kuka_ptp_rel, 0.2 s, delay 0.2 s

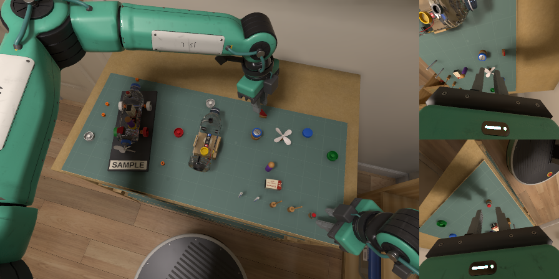R joints 100 44 -123 118 -93 47 -8, 496 -145 75, 5 28 -96, -99 17 0, 30. L joints 93 37 -102 89 -78 69 -44, 644 149 145, -1 -25 -97, 100 -5 0, 22. Torso joints 700. Base. Camera 306 61 700, 29 24 -93, 58 -82 -3

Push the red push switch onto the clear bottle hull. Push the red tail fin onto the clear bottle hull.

R: PTP_REL {A1 0.04, A2 0.04, A3 0.00, A4 0.07, A5 -0.01, A6 0.01, A7 0.02}
L: PTP_REL {A1 -1.75, A2 -0.30, A3 -0.46, A4 -1.72, A5 -1.87, A6 -3.54, A7 6.21}
